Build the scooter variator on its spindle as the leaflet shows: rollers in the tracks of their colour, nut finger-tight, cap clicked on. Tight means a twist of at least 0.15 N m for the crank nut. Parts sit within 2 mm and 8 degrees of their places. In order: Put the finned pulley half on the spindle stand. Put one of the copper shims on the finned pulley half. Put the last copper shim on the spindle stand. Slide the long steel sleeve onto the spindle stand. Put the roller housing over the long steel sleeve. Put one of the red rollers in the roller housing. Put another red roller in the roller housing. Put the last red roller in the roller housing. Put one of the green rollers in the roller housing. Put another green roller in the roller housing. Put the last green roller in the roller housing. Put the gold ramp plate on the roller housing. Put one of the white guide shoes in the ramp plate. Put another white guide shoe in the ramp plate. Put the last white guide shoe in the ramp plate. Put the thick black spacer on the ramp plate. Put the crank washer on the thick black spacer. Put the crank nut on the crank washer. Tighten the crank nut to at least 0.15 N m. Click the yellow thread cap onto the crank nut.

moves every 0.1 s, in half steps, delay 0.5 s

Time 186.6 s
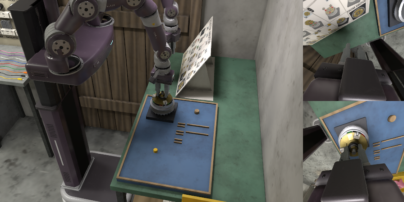C540 R508718518500600501598500479028e479598509 L518702579499600500426499433022e489581580

R497498498500414500500
R497498498501446498482
R498498499501474498500
hold
hold
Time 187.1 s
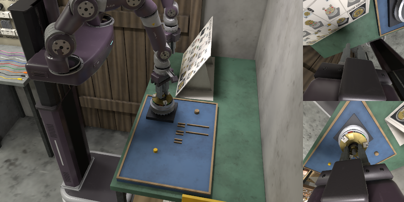C540 R508718518500600501564499577028e478598509 L518702579499600500426499433022e489581580

R497498498500506500500
R497500498500528500500
R497500498500556500500
R497500498500584500500
R497500498500602500500
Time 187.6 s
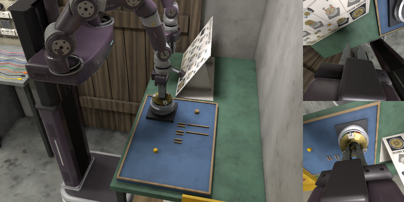C540 R508718518501600501522499598018e478598509 L518702579499600500426499433022e489581580

R497500498500610500500
R497500498502612501500
R497500498502612501500
R497500498501610503500e509500500 Le498500499
R497500498501610503500
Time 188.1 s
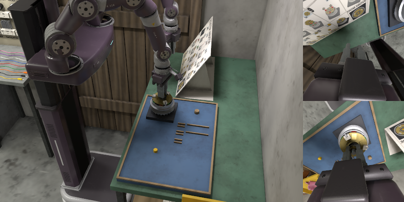C540 R508718519501600501558499582018e478598509 L518702579499600500426499433022e489581580

R497500498502610501500
R497500498500610500500
R497500498502612501500
R497500498502612501500
R497500498502610501500
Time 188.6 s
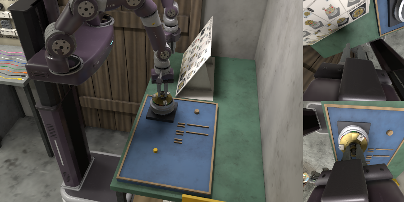C540 R508718519501600501600499492018e479598509 L518702579499600500426499433022e489581580

R497500498502610501500
R497500498502612501500
R497500498502612501500
R497500498502610501500
R497500498502610501500
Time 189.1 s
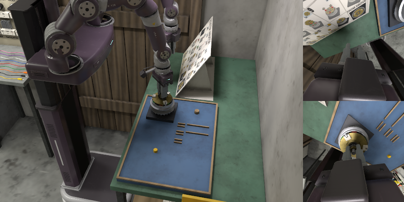C540 R508718518501600501543500410018e479597509 L518702579499600500426499433022e489581580

R497500498502608501500
R497500498502594501500
R497500498502578501500
R497500498500570500500
R497500498500568500500
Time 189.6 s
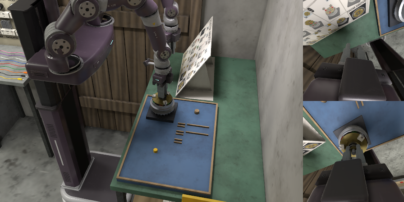C540 R508718518501600500444501417018e479598509 L518702579499600500426499433022e489581580

R497500498500568500500
R497500498500568500500
R497500498500568500500
R497498498500564500500
R497498501500540500500
